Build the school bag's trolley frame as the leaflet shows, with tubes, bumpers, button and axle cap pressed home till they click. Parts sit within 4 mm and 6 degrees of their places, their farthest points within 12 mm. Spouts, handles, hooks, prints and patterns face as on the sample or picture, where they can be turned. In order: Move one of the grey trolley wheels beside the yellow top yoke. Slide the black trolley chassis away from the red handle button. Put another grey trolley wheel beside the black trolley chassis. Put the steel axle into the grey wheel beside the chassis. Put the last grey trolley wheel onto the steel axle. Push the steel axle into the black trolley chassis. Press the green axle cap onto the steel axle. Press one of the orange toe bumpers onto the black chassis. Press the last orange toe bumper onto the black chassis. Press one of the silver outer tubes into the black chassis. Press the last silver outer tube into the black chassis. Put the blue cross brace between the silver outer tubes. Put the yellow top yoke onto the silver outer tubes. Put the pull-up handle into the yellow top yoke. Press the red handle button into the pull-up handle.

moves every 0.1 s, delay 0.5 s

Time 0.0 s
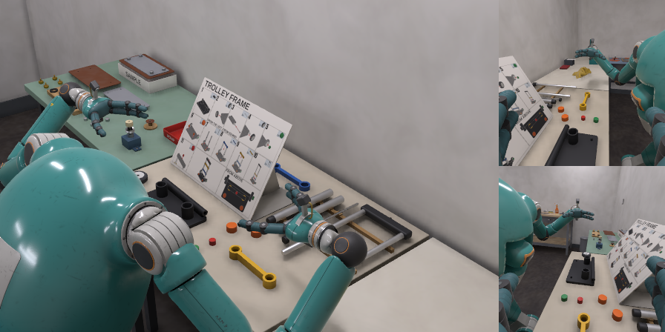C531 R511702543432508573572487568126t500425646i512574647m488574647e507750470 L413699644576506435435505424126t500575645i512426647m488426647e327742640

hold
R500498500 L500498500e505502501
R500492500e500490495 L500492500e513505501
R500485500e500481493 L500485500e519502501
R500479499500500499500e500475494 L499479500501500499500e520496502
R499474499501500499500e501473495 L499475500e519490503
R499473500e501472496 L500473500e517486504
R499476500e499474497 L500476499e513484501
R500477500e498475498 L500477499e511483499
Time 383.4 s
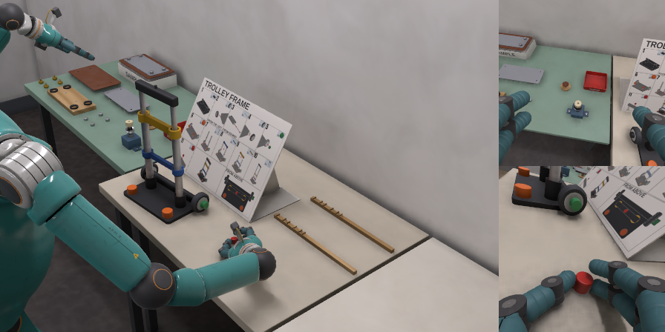C531 R491758586471537588585468541013t500486645i512515646m488515647e452713491 L373667696555564554570500429105t500562646i512440646m488440646e290684662

R500500500500500500500t500495500i500505500m500503500
Rt500494500i500506500m500504500
R500500500499500500500t500490500i500505500m500505500
R500497501496500499500t500489500i500504500
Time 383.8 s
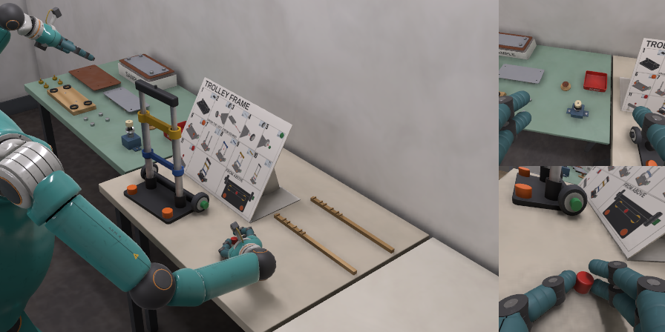C531 R491758586471537588585468541012t500486646i512515646m488516647e452713491 L373668696554564554570500429105t500562646i512440646m488440646e290684662

R500494501494500498500t500489501
R500491500493500497500
R500490500492500497500t500500501
R500490501492500497500t500503500e511483492
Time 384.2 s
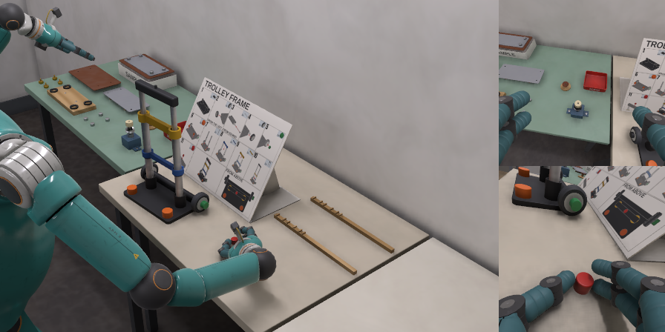C531 R491758586471537588585468541018t500484645i512519646m488519647e452713491 L373668696555564554570500429105t500562646i512440646m488440646e290684662

R501491501492500497500
R501491501491500497500
R500491501489500497500
R500491501487499495500
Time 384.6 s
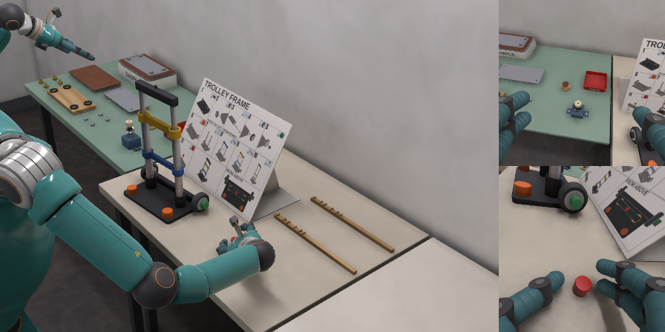C531 R491756586472545585585469544033t500473645i512523646m488523647e454710488 L373668696554564554570500429105t500562646i512440646m488440646e290684662

R500493501485498494500
R500495502483498494500
R500495502483498494500
R500494501483498494500
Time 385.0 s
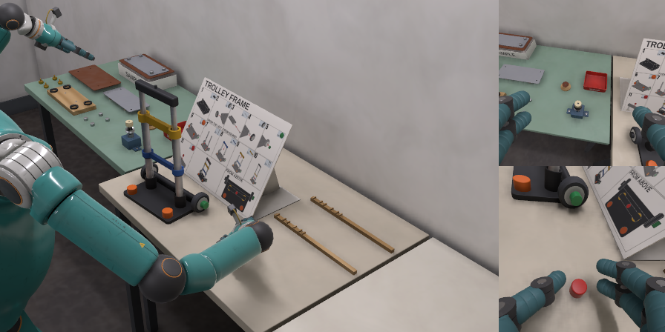C531 R491752586475557578583472548030t500475645i512523646m488523647e459703486 L373668696554564554570500429105t500562646i512440646m488440646e290684662

R500495501483498494500
R500495502483498493500
R500495502483498493500
R500495502483498494500
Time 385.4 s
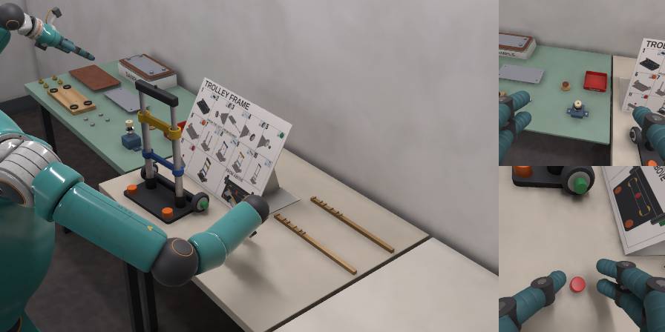C531 R491750586478575563580476555030t500475645i512523646m488523647e465693488 L373668696554564554570500429105t500562646i512440646m488440646e290684662

R499495502483498494500
R499495502483498493500
R500495502484499493500
R500496502486499495500
